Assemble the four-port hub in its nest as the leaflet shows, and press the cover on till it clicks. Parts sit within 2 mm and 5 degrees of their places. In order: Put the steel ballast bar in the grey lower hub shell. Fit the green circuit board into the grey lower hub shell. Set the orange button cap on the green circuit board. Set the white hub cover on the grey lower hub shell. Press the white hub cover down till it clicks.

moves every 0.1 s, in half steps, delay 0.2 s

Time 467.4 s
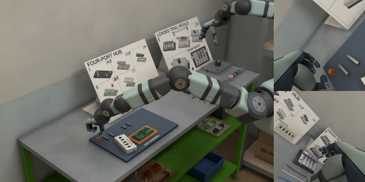C528 R586649643500600500443500582081t513490603i518589604m503590605r489590602e667608612 L461724558501600500575499434013t514479590i514442591m505464562r492466555e541644533

hold
hold
L506514506
L510530512
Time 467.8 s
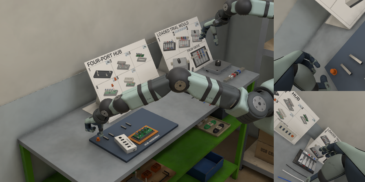C528 R586649643500600500443500582081t513490603i518589604m503590605r489590602e667608612 L460723558501600500575500434013t514479590i514442591m505464562r492466555e541645533

L510534510502500500500
L506532506
L504524502
L504514500
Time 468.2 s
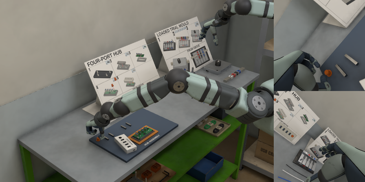C528 R586649643500600500443500582081t513490603i518589604m503590605r489590602e667608612 L461730560501600501575500434013t514479590i514442591m505464562r492466555e540648534

hold
L504500500
Lt500499500i500502500
Lt501496500i501505500
